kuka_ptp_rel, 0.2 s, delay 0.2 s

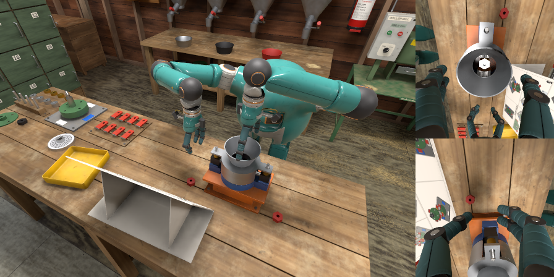R joints 124 69 -72 99 107 -100 -120, 507 -184 168, 0 -1 -100, -100 0 0, 44, tips 0 -31 146, 12 30 146, -12 30 146. L joints 140 43 -74 79 -66 104 71, 495 11 255, 0 0 -100, 100 0 0, 126, tips 0 75 146, 12 -74 147, -12 -74 147. Torso joints 372. Base. Camera 1025 134 726, -68 -34 -66, -44 90 -1

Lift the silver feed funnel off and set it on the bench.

R: PTP_REL {A1 0.32, A2 0.44, A3 0.37, A4 0.48, A5 0.51, A6 -0.46, A7 0.30}
R: GRIP(44.1)
L: PTP_REL {A1 -0.94, A2 0.08, A3 -0.48, A4 1.30, A5 -0.57, A6 -1.28, A7 0.56}
